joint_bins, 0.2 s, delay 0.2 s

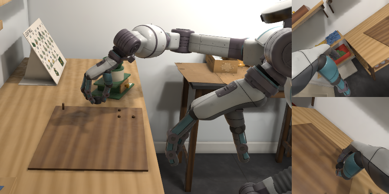R joints 119 46 -78 104 60 -73 47, 830 -139 102, 1 -1 -100, 98 21 0, 23, tips 22 36 153, 33 79 154, 9 80 155. L joints 37 75 43 112 81 -100 12, 546 602 289, 0 0 -100, -100 0 0, 119, tips 21 13 152, 30 -130 154, 6 -130 154. Torso joints 285. Base. Camera 714 1248 665, -5 -93 -37, -100 4 5

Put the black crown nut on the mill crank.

132 142 133 124 151 133 94 17 128 128 128 128 128 128 128 128 128 128 128 128 128 128 128 128 255 128 128 128 128 128 128 128 128 128 128 128 128 128
